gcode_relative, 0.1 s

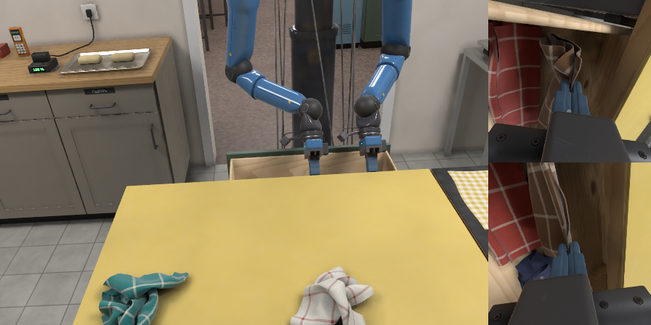R 378 -53 751, 63 0 -78, 78 0 63, 3. L 377 125 749, 62 0 -78, 78 0 62, 4. Base. Camera 1492 -210 1547, -84 -4 -54, -1 100 -7

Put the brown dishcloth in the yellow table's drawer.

T1 G91 G1 X8.0 Y-0.4 Z-6.8 A0.0 B-1.8 C0.0 S5.8
T2 G91 G1 X8.0 Y0.5 Z-6.7 A0.0 B-2.0 C0.0 S5.3
